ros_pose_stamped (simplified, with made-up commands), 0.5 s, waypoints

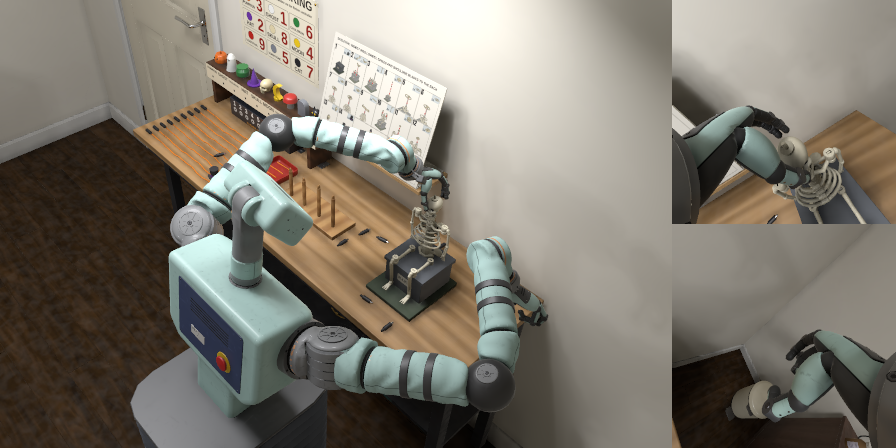R 490 -402 265, 0 1 -100, 42 -91 -1, 28, tips 13 11 91, 13 66 92, 5 37 62. L 632 -27 293, 1 -31 -95, -100 -1 -1, 59, tips 13 -3 104, 20 -73 106, 5 -76 105. Base. Camera -435 -796 1409, 50 54 -68, 74 -68 1
right_pose: {position: {x: 0.4902, y: -0.4017, z: 0.2652}, orientation: {x: -0.977, y: -0.215, z: 0.001, w: 0.003}}
right_gripper: {position: 0.0276}
right_thumb: {thumb_x: 0.0129, thumb_y: 0.0112, thumb_z: 0.0909}
right_index: {index_x: 0.0133, index_y: 0.0663, index_z: 0.0918}
right_middle: {middle_x: 0.0054, middle_y: 0.0366, middle_z: 0.0622}
left_pose: {position: {x: 0.6324, y: -0.0272, z: 0.2927}, orientation: {x: 0.701, y: -0.695, z: 0.116, w: 0.108}}
left_gripper: {position: 0.0586}
left_thumb: {thumb_x: 0.0134, thumb_y: -0.0033, thumb_z: 0.1044}
left_index: {index_x: 0.0203, index_y: -0.0731, index_z: 0.1055}
left_middle: {middle_x: 0.0054, middle_y: -0.0760, middle_z: 0.1052}
base: {forward: 0.0000, left: 0.0000, turn_left: 0.000}

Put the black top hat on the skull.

right_pose: {position: {x: 0.4900, y: -0.4016, z: 0.2653}, orientation: {x: -0.976, y: -0.216, z: 0.001, w: 0.002}}
right_gripper: {position: 0.0281}
right_thumb: {thumb_x: 0.0128, thumb_y: 0.0113, thumb_z: 0.0909}
right_index: {index_x: 0.0132, index_y: 0.0664, index_z: 0.0918}
right_middle: {middle_x: 0.0055, middle_y: 0.0367, middle_z: 0.0619}
left_pose: {position: {x: 0.6322, y: -0.0179, z: 0.3239}, orientation: {x: 0.705, y: -0.692, z: 0.116, w: 0.107}}
left_gripper: {position: 0.0567}
left_thumb: {thumb_x: 0.0131, thumb_y: -0.0042, thumb_z: 0.1043}
left_index: {index_x: 0.0203, index_y: -0.0738, index_z: 0.1056}
left_middle: {middle_x: 0.0057, middle_y: -0.0736, middle_z: 0.1051}
base: {forward: 0.0000, left: -0.0002, turn_left: 0.000}
